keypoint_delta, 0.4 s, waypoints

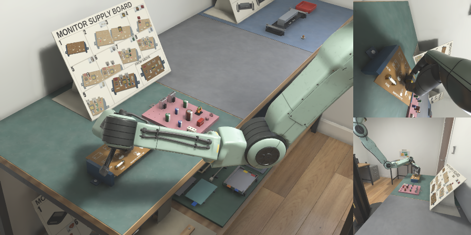R -104 809 975, 40 77 50, -75 -4 66, 11, tips 20 34 148, 21 73 150, 8 54 76, -13 52 67. Camera 876, 3 59 81, 100 -6 0

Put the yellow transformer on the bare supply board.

R499503499493500507509500493t502516496i502486495m500500500r500500500
